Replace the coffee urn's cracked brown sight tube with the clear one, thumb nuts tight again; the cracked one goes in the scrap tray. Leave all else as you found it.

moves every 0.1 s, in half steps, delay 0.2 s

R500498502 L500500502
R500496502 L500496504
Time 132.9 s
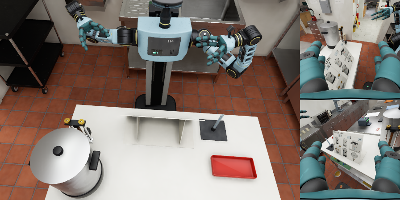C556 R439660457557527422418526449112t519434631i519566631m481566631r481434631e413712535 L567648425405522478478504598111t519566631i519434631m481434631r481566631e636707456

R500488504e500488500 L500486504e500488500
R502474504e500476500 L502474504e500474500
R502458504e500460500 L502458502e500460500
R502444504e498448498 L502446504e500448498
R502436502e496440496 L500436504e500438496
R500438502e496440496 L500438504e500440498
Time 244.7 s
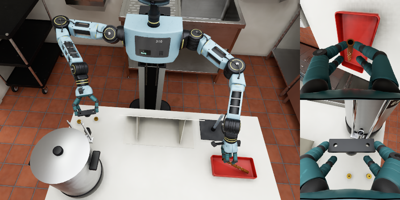C556 R427720388515567427402500479087t519452630i519555630m481539631r481461631e385670496 L610751336514590459506540591007t518513630i519489630m481478631r481522631e617682431

L484568474
L488560478
L494542485
hold
hold
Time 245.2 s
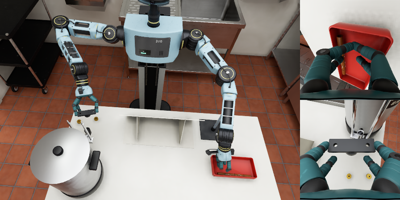C556 R427720388515567427402500479087t519452630i519555630m481539631r481461631e385669496 L606766329514590459506540591000t518508629i519501623m481478631r481522631e606689425

hold
hold
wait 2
L498498502
L496498503
hold
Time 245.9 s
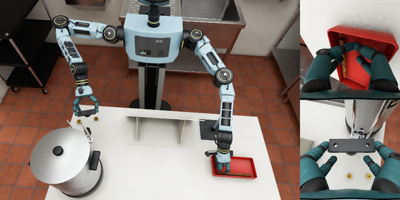C556 R427720388515567427402500479087t519452630i519555630m481539631r481461631e385669496 L606767329514590459506541591000t518508629i519501623m481478631r481522631e603691423

hold
hold
L499474508t500489493i500524478
L497450517t500515502i500486504
L496422525498498502500t500515502i500475507
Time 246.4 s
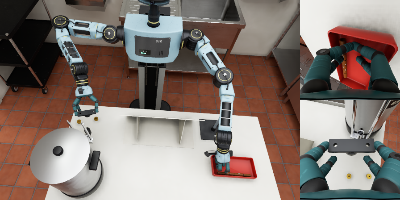C556 R427720388515567427402500479087t519452630i519555630m481539631r481461631e385669496 L606767329514590459506541591000t518508629i519501623m481478631r481522631e603691423

L495408535497494505500t500513503
L500396553494484515500t500505501i500483505
L505388570490474526500i500493502
L510382588486462537500i500498501
L509382598483456545500
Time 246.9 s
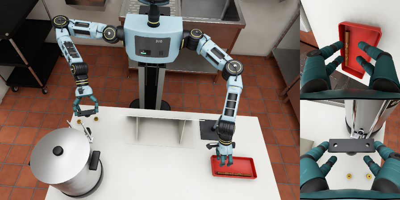C556 R427720388516567427402500479087t519452630i519555630m481539631r481461631e385669496 L605753333513590458502543590028t518524631i519479630m481478631r481522631e614683429

L511386608482454553500
L510392612481452560500t500499500
L510400618480450568500i500501500
L510410626481450574500
L509428636483450582500
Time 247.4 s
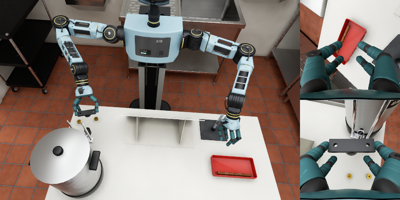C556 R427720388516567427402500479087t519452630i519555630m481539631r481461631e385669496 L606729353500585448463548579030t518523631i519477631m481478631r481522631e633677453

L509446644485450587500e508520695
L510480650488452589500e485530701
L508510642491460584500
L506544602494474562500
L503562556497486535500
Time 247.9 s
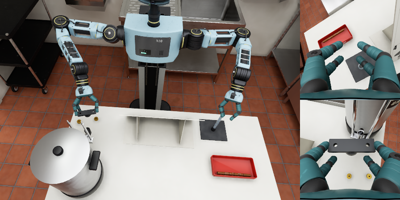C556 R427720388516567427402500479087t519452630i519555630m481539631r481461631e385670496 L608715383475569432415518549028t518522631i519478631m481478631r481522631e639679491

L501552520
L501532506
hold
hold
hold
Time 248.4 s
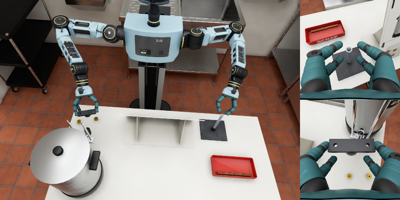C556 R427720388515567427402500479087t519452630i519555630m481539631r481461631e385669496 L608724392468561428409500541028t518522631i519478631m481478631r481522631e634682508

hold
L502516500
L504532499
L504544499
L502542502
